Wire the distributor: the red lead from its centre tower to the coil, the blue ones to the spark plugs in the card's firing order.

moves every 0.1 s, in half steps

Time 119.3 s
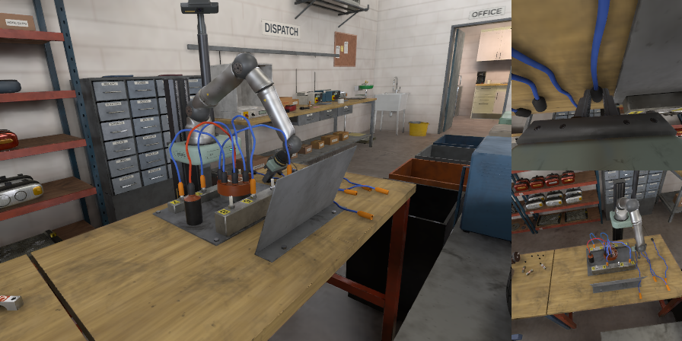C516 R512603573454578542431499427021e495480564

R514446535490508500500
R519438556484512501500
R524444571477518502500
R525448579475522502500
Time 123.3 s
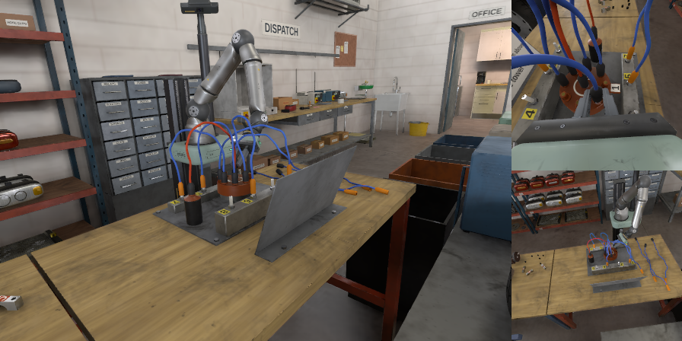C516 R481571524457562434416499554021e493454603

R499510492502498502500
R498510498
R500520500
R500528500
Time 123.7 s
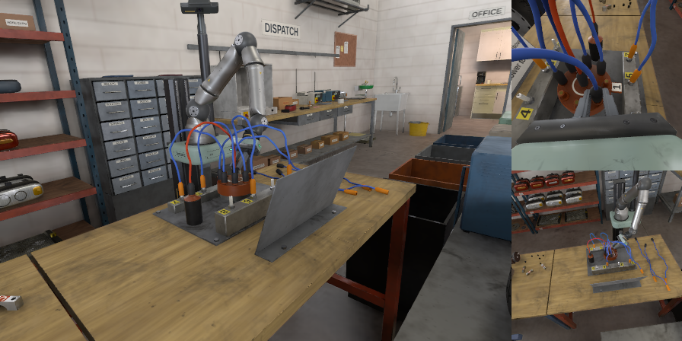C516 R481574524457562434415498553021e496456601

R498528498500500498500
R499526496503500496500
R499518496
hold
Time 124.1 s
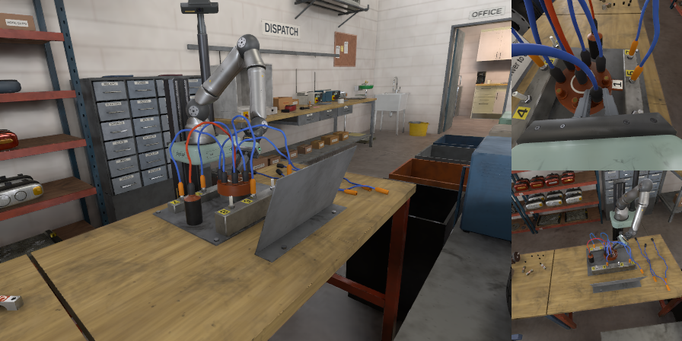C516 R481576524457561433415499553021e499459601

hold
R500508498504500501500
R500502498502500500500
R500500498
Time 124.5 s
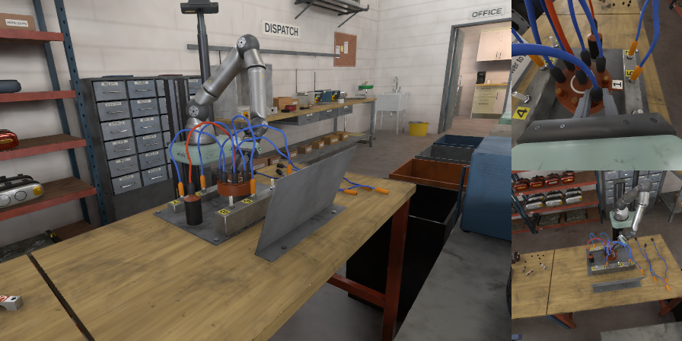C516 R481576524457561434415499553021e498459601

hold
hold
R500500498500500500510
R500500498500500500506
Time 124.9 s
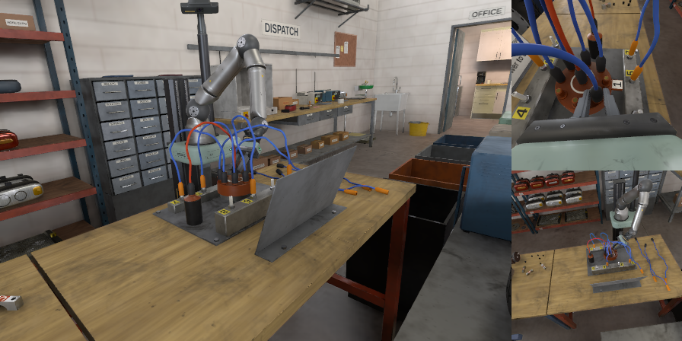C516 R481576524457561434416499553031e498459601

hold
hold
R508488512
R521468532
